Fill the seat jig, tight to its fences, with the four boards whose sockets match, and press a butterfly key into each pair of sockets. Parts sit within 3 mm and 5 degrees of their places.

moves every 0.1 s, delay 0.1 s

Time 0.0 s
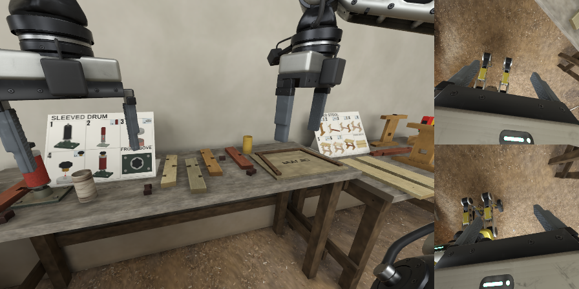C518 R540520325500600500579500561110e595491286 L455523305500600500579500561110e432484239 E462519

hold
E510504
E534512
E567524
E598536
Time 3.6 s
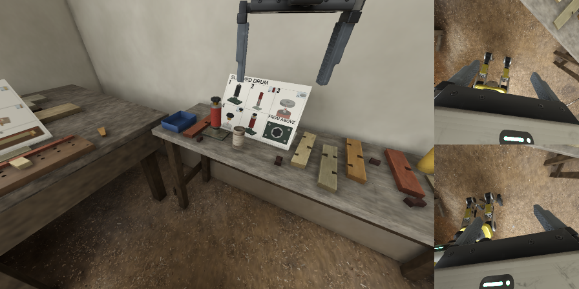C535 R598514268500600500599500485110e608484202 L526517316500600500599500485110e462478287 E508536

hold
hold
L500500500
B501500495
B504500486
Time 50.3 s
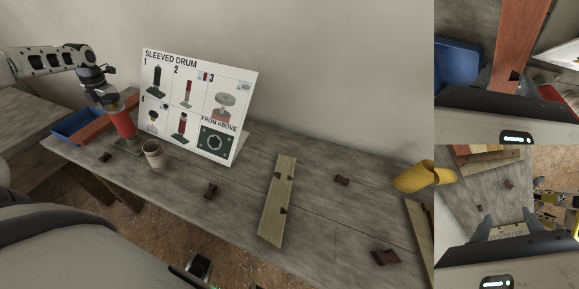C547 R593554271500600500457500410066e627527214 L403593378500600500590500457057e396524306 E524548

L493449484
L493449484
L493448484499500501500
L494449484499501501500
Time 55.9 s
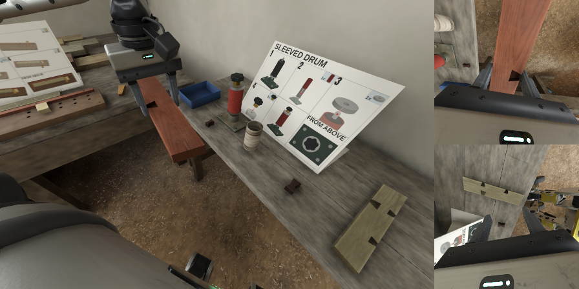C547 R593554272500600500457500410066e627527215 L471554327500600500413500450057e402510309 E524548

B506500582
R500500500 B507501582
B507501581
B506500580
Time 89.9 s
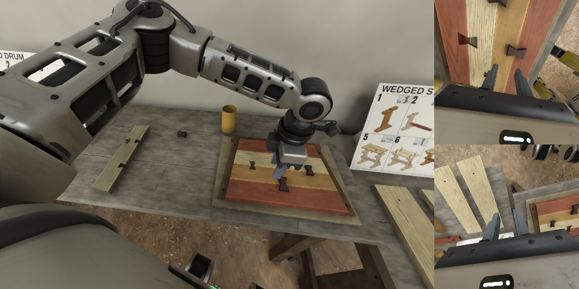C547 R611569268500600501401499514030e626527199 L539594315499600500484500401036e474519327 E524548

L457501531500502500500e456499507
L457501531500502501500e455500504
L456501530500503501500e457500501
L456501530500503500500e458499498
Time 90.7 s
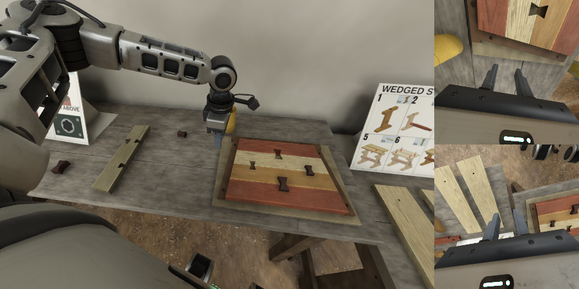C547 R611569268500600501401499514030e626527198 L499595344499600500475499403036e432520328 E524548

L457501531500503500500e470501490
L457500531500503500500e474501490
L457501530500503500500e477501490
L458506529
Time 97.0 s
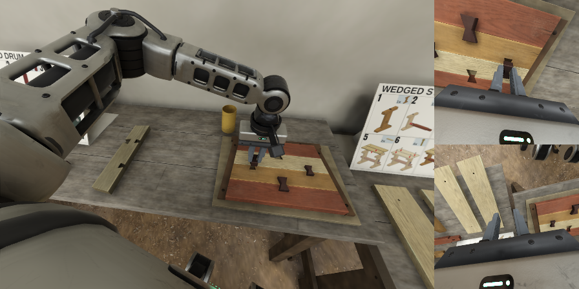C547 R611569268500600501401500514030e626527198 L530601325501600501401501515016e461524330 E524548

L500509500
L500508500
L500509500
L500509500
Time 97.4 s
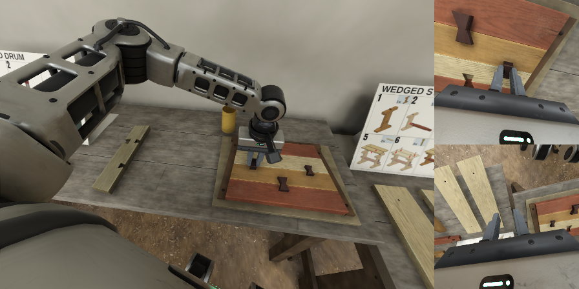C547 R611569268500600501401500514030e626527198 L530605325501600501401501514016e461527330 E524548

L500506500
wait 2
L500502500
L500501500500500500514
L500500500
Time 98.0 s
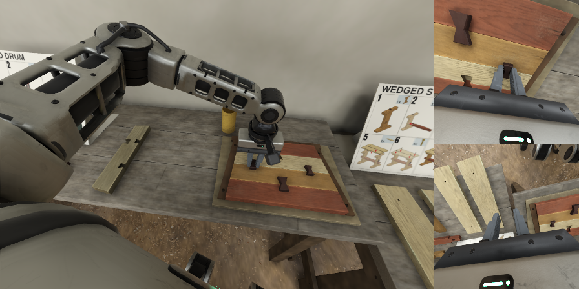C547 R611569268500600501401500514030e626527199 L530605325501600501401501514017e461527330 E524548

L500499500
hold
hold
hold
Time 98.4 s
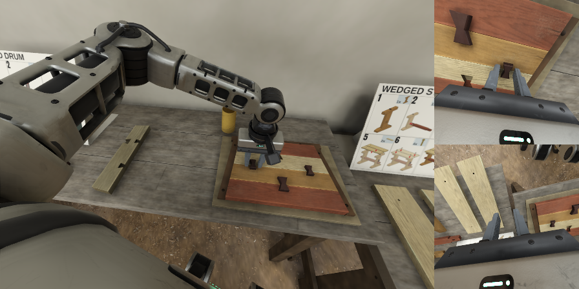C547 R611569268500600501401500514030e626527198 L530605325501600501401501514029e461527330 E524548

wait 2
L500486500
L498474500500499501531e494484500
L487475500500496501500e486482500
L474483500499492500500e474486500
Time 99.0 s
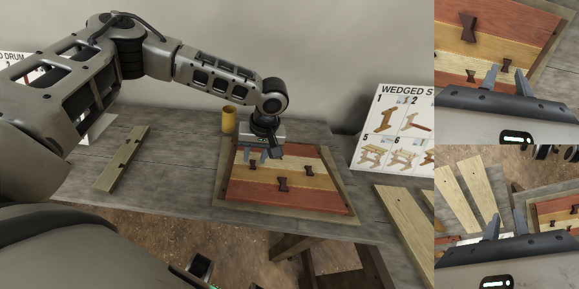C547 R611569268500600501401500514030e626527199 L529598325501600501401500513053e460524330 E524548

L459492501499488500500
L449497501500485500500
L445501501500484500500
L445501501500483501500
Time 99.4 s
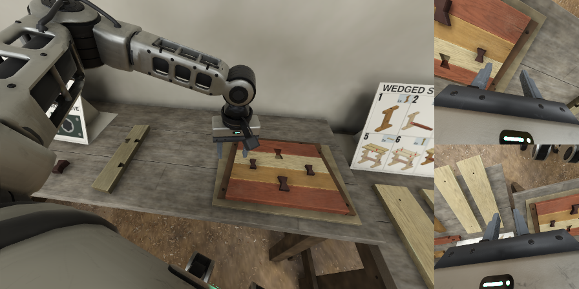C547 R611568268500600501401499514030e626527199 L510594325501600501400501494060e443519330 E524548

L445501501499483501500e447499484
L445501501499483501500
L445500501500483500500
L445501500500484500500
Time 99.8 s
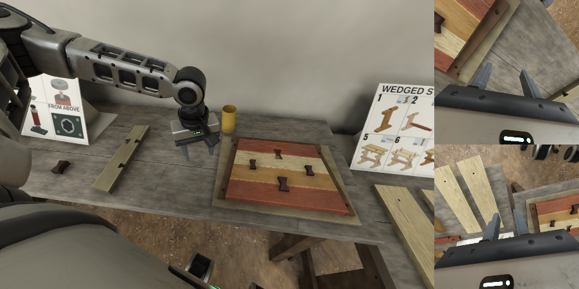C547 R611569268500600501401500514030e626527199 L486595326500600500405500468060e419520323 E524548

L444501500500484501500
L445500501500484501500
L445500501500483501500
L444501501499483501500
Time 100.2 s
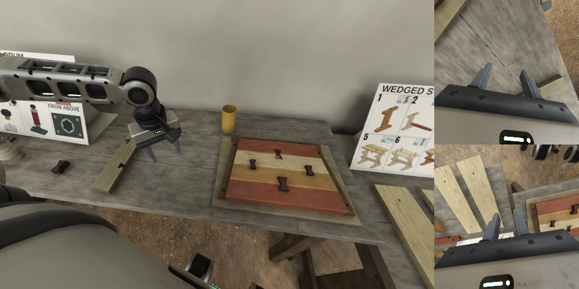C547 R611569268500600501401499514030e626527198 L461595326501600501416501445060e396525307 E524548

L445501501500484501500
L445501502500483501500
L444501501500483500500e483516451
L444500501500483500500e488517454
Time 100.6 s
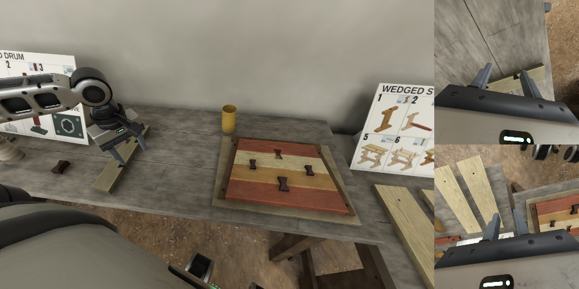C547 R611569268500600501401499514030e626527198 L437595327500600500433500426060e382532284 E524548

L445500501500484501500e492516459
L445501501500484501500
L445501501500483501500
L445500501500483501500
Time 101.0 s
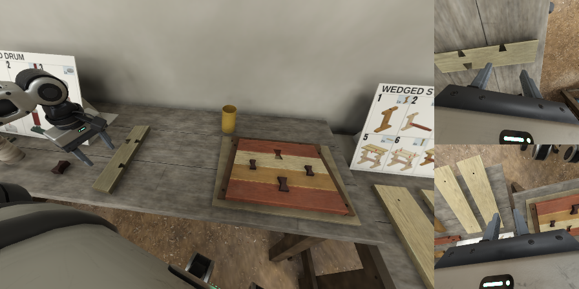C547 R611569268500600501401500514030e626527198 L409596328500600500457500410060e378539263 E524548

L445501501500483500500e500506481
L445502501500483500500e501507487
L446506501500484501500e501505493
L449510501500485501500
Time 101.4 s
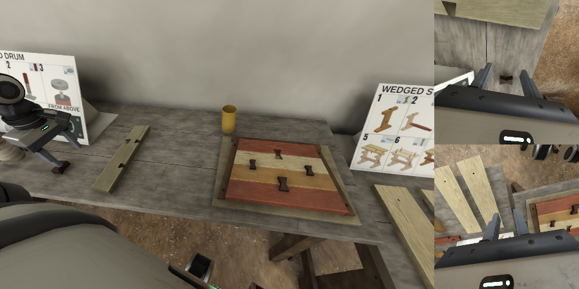C547 R611569268500600501401500514030e626527198 L385597328500600500481500402060e378541257 E524548

L461515501500488501500
L476518501500493501500
L489513501500497501500
L497506501
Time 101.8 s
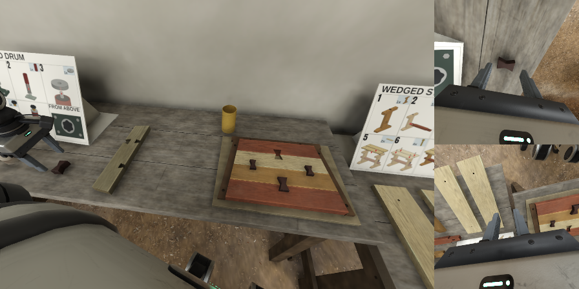C547 R611569268500600501401500514030e626527198 L373604328500600499494499400060e378541257 E524548

L500502501
hold
hold
L501510501501500500500
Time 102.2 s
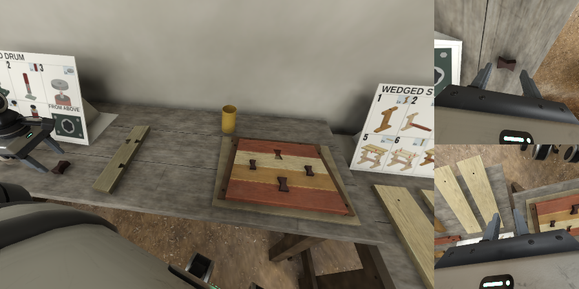C547 R611569268500600501401500514030e626527198 L373604329500600500494499400060e378541257 E524548

L500519501501501500500
L500518501
L500511501e501505501
L500505500e501505499
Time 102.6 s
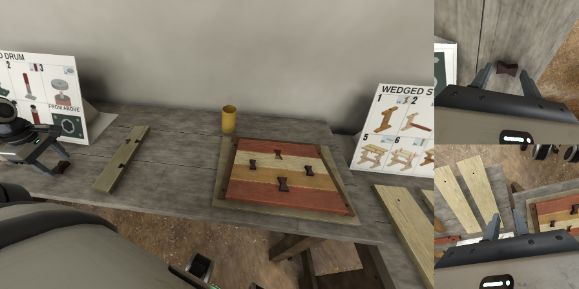C547 R611569268500600501401500514030e626527198 L373611329500600500493500400060e378542258 E524548

Le500501500
hold
L501500501500500500460
L500500500500500500460
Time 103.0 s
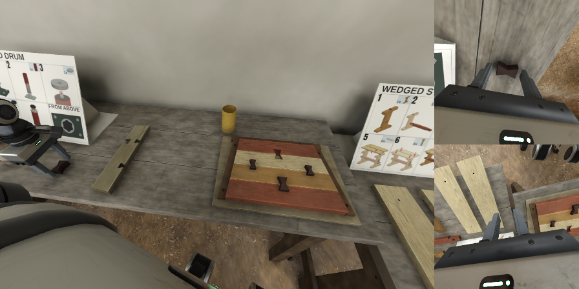C547 R611569268500600501401500514030e626527198 L373611329500600500493500400058e378542258 E524548

L500500500500500500460
L500500500500500500490
L500500500500500500490
L500500500500500500490
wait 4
L500484500
L501468500
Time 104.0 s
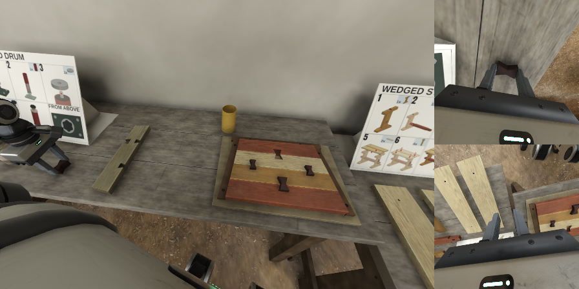C547 R611569268500600501401500514030e626527198 L373611329500600500493500400041e378542258 E524548

L506459500e499496497
L514458500e500499499
L527470501
L539486502
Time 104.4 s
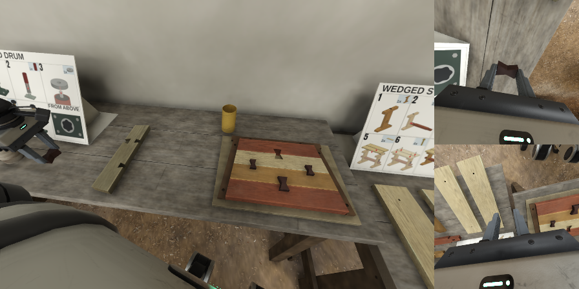C547 R611569268500600501401500514030e626527199 L377593329499600501493501400041e378541257 E524548

L548496502
L554499503499501500500e500500514
L556500503
L556500503500501499500
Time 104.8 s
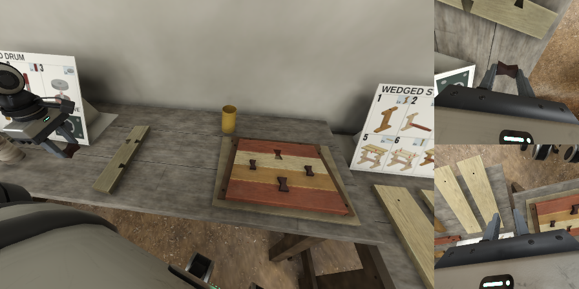C547 R611569268500600501401500514030e626527199 L399591330498600500492500400041e378539263 E524548

L556501502
L556500503
L556500503
L556500503
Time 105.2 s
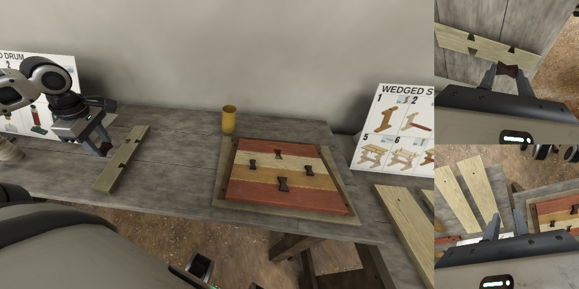C547 R611569268500600501401500514030e626527199 L421591331499600500492500400041e379536273 E524548

L555500503500501499500
L555500503
L556500502
L556500503500501500500e533480548
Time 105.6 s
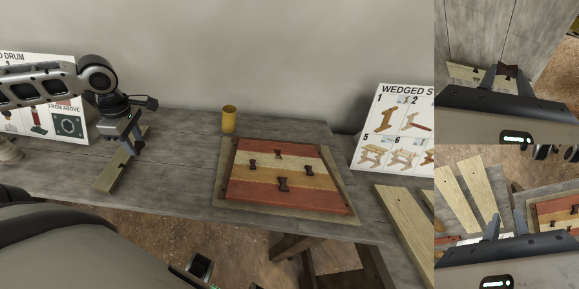C547 R611569268500600501401500514030e626527199 L448591332499600500491500400041e389528298 E524548

L556500503e538481547
L555499504e544484543
L555500502
L555499503
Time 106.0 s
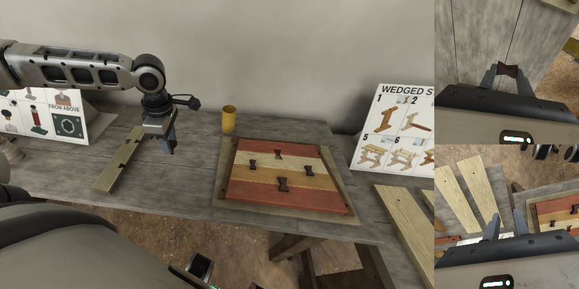C547 R611569268500600501401500514030e626527199 L473591333498600500490500401041e408520317 E524548

L556499503500501499500
L556500503
L555500503e554495519
L555500503e555495514
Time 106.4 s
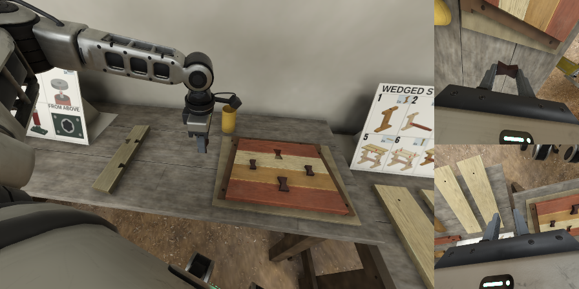C547 R611569268500600501401500514030e626527199 L495591334499600500489499401041e426519326 E524548

L556499504500501500500
L556500503
L556500503
L555500503501501499500
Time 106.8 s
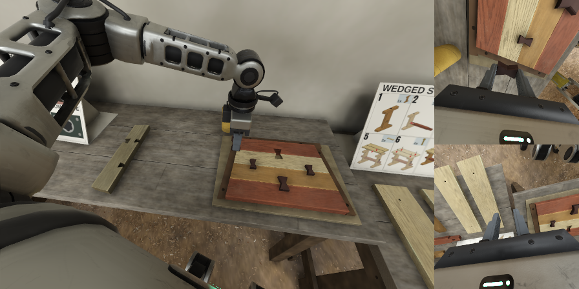C547 R611568268500600501401500514030e626527199 L519591335498600499488499401041e451518330 E524548

L554500503e552505493
L553500503e552506489
L545500503e544506487
L533501502
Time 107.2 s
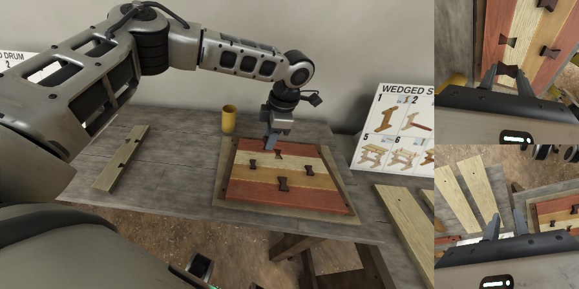C547 R611569268500600501401500514030e626527198 L546591335499600499487499401041e479522326 E524548

L517504502
L504506502
L499505502
L499503501
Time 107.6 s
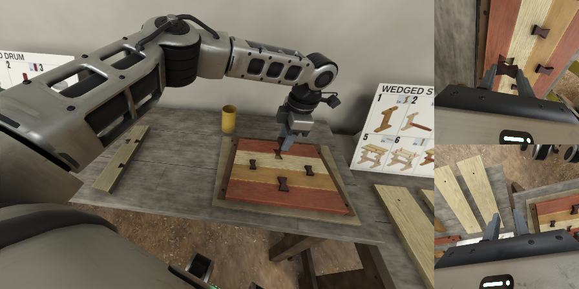C547 R611569268500600501401500514030e626527198 L553593336499600500487500401041e483524324 E524548

L500502500
hold
hold
hold
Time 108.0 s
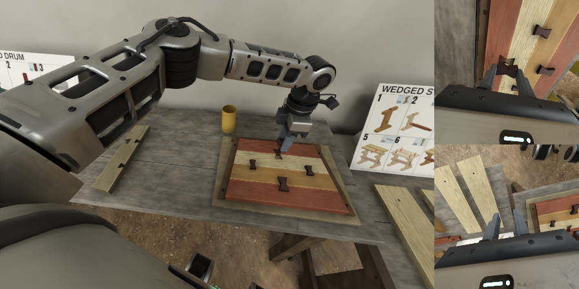C547 R611569268500600501401500514030e626527198 L553594336499600500487500401041e484525324 E524548

L500512500
L500523500
L501523500500501500500
L501515501
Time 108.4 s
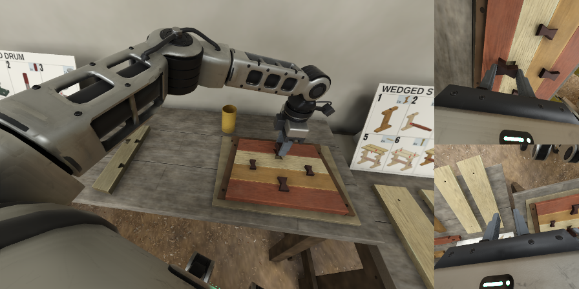C547 R611569268500600501401500514030e626527198 L553601336499600500487499401041e484529323 E524548

L500510500
L500508500
L500508500
L500509500
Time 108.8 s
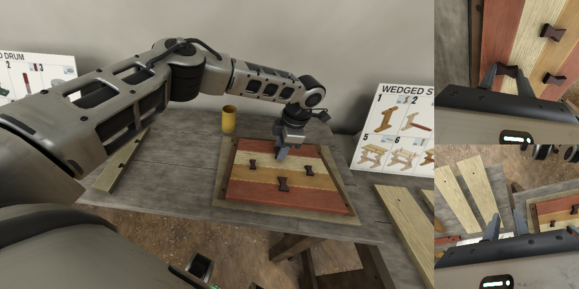C547 R611569268500600501401500514030e626527198 L553605336499600500487500401041e485531323 E524548

L500506500
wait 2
L500503500
L500501500500500501514
L500500500
